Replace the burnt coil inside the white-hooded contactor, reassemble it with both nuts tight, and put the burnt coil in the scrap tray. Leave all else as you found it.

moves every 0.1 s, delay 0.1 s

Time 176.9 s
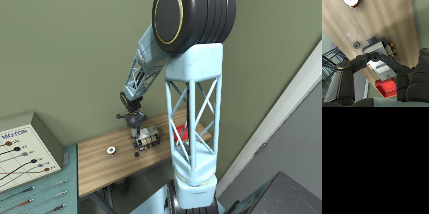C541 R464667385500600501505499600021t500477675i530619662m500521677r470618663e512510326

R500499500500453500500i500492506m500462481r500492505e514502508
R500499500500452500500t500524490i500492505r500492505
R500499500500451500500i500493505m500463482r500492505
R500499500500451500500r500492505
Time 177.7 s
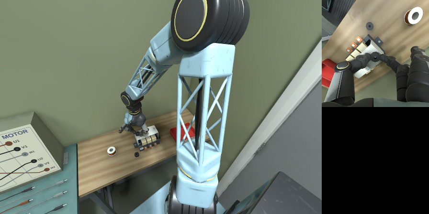C541 R464667385498600500404498529021t500476675i530604673m500521677r470599675e522512333

R500499499500449500500
R500499499500448500500t500522491i500495503m500466484e523510518
R500499500500447500500i500495503m500467484
R500499499500446500500t500521492m500468485
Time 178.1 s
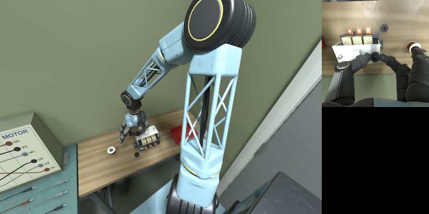C541 R464667385498600499409498458022t500476675i530603673m500521678r470595676e531515339

R500500499500446500500i500498501
R500500499500446500500e529518523
R500499499500446500500m500469486
R500500499500447500500
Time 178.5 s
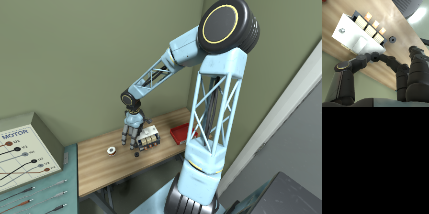C541 R464667385500600498463498407022t500476675i530599675m500521677r470595676e541521347

R500500499500447500500
R500500499500446500500t500520492i500499500m500470486
R500500499500448500500m500470487e527528526
R500500499500456500500i500499500
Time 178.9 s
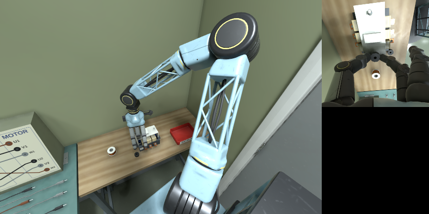C541 R464666385501600498536498407022t500476675i530599675m500521678r470595676e552530357

R500500499500467500500i500498501
R500500499500478500500i500497501
R500500499500487500500t500519492m500471487
hold
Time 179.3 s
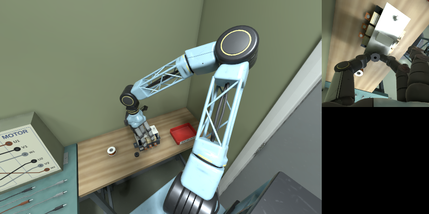C541 R464666385502600499576498435022t500476675i530596676m500521678r470595676e559538364

R500500499500499500500
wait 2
Rt500513495m500480492
Rt500503499m500495499
R500500499500501500500t500499500m500501500
R500500499500502500500
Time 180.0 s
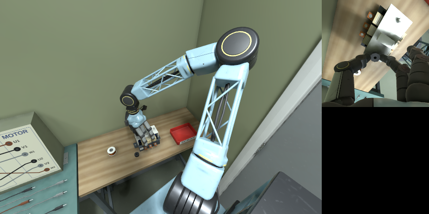C541 R464666385502600499579498439023t500475675i530595676m500521678r470595676e559539365

R500500499500506500500
R500500500500512500500t500499500m500501500
R500500500500525500500t500497500m500503500
R500500500500537500500t500494500i500512494m500507500r500512494
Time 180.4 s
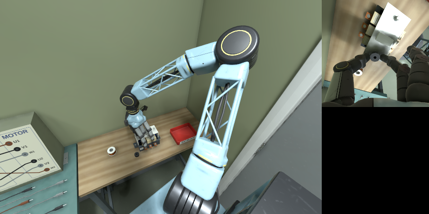C541 R464666385502600499574498433027t500473676i530595676m500523678r470595676e558538363

R500499500500544500500t500494500i500517491r500517491
R500499500500546500500t500496500i500517490m500504500r500520487
R500499501500546500500t500499500i500516489m500501500r500515489
R500498501500544500500t500501500i500514490r500513490e481482480
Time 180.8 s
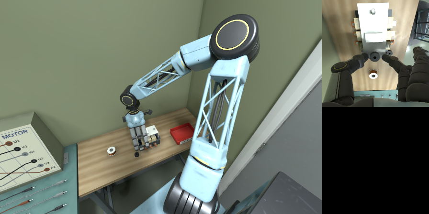C541 R464666385501600498526498404039t500467676i530610669m500530678r470610668e550529356

R500498501500540500500i500510492
R501499500500534500500r500506496
R500500500500524500500i500503498
R500501500500514500500r500501499
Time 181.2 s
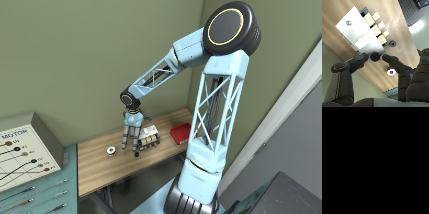C541 R463666385500600498470498405038t500468676i530623658m500530678r470624658e543522348

R501502500500506500500
hold
Ri500502498r500503497
Ri500502498
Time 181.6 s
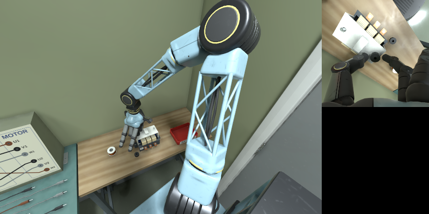C541 R464666385500600499458499409038t500468676i530623659m500530678r470622659e541520347

hold
Rt500503500m500496500r500503498
R499500500499500501500t500505500m500495500
Rt500505500m500495500
R500500501500499501500t500505500m500495500
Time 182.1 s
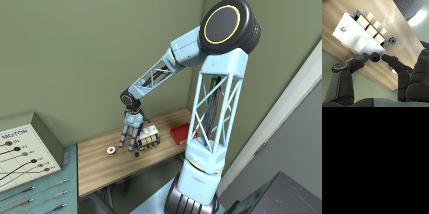C541 R464666385499600498458498409033t500470676i530622659m500527678r470623658e541521347

Rt500505500m500495500
R500500500500499500500t500504499i500502498m500494498r500500501
R500500500500492500500t500517493i500499501m500473488r500495504
R500500500500479500500t500529486i500496504m500456475r500493506
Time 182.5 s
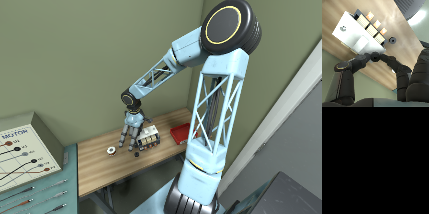C541 R464666385499600498459498409025t500475676i530622659m500523678r470625657e542521347

R500500500500465500500t500530485i500492506m500455474r500490508
R500499500500454500500t500530486i500491507m500457476r500493505
R500499499501448500500t500528487i500492506m500458477r500496503
R500499499501446500500i500492505r500499501e528527526
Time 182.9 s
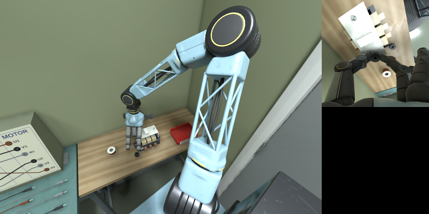C541 R464667385500600498501498400021t500477675i530615665m500521677r470611668e548526353

R500499499500449500500t500527488i500494504m500459478r500501500
R500501500500457500500i500494503
R500501499500467500500i500494504r500499500
R499500499500479500500
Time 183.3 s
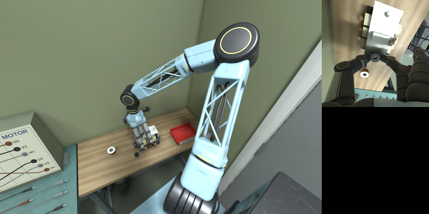C541 R463666385501600498565498424021t500477675i530606671m500521677r470608670e558537362

R500499500500489500500i500495503
R500498499500496500500i500499500
R500497499
R500496500i500499500
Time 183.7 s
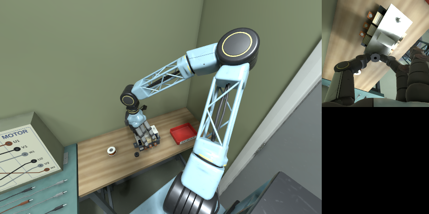C541 R463666385501600499579498439021t500477675i530600674m500521677r470602674e560540365

R500496500i500497501
hold
R500499500i500496502
hold
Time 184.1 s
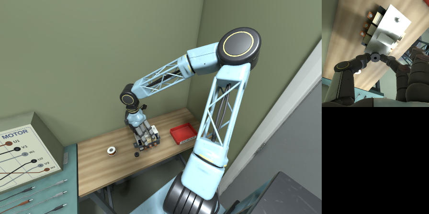C541 R463665385501600499579498439021t500477675i530598675m500521677r470602674e561539364

hold
hold
R500494500t500525490i500498500m500462481
R499488499t500519493m500470487
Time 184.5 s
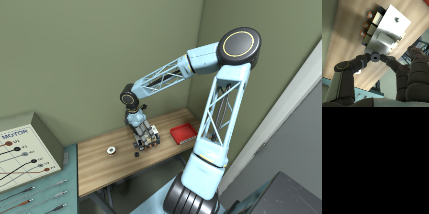C541 R463665385501600499579498439021t500477675i530596676m500521677r470602674e561539364

R496488496500504500500t500515495m500476490
R490493492500511500500t500513496m500479492
R480501484500522500500t500511496m500482493
R472507477500530500500t500510497m500484495
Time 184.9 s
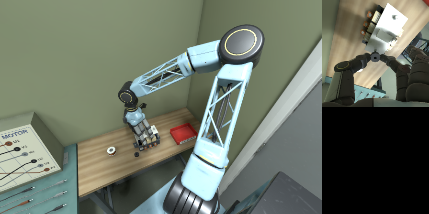C541 R462661383501600498575498434022t500476675i530594676m500521677r470602674e559536361

R469513474501534500500t500509497m500486495
R470516475501533500500m500487495
R472518477501532501500t500508498m500487496
R474521478500529501500m500488496e460496503
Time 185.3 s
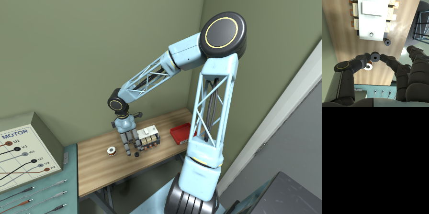C541 R450666374501600499540499408023t500476675i530594676m500521678r470602674e541528358

R476524480500527501500e463502509
R479527482500524500500t500508498e462504510
R483530486500519500500m500489496
R488532489500513500500
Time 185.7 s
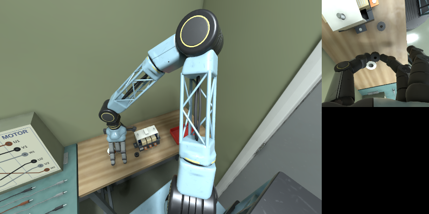C541 R440675366500600500502500400023t500475676i530594676m500521678r470602674e524528360

R495532496500507501500
R499528498t500507497
R501520500
R501513500
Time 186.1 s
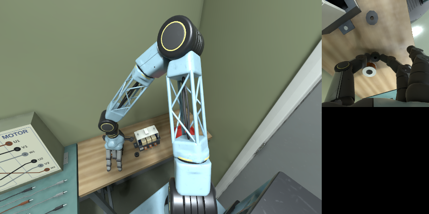C541 R437688364500600500490500401023t500476676i530594676m500522678r470602674e513532365

R500507500
hold
R500501500
hold
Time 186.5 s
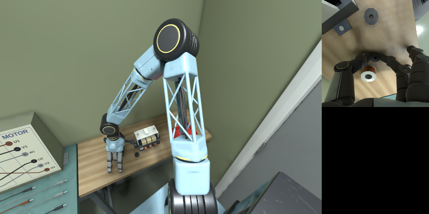C541 R437691364499600500490500401023t500476675i530594676m500522678r470602674e511533367

hold
R500500500t500504499m500493498r500504498
Rt500501500m500498500r500501499
Rt500499500m500501500r500499500
R500500500r500499501
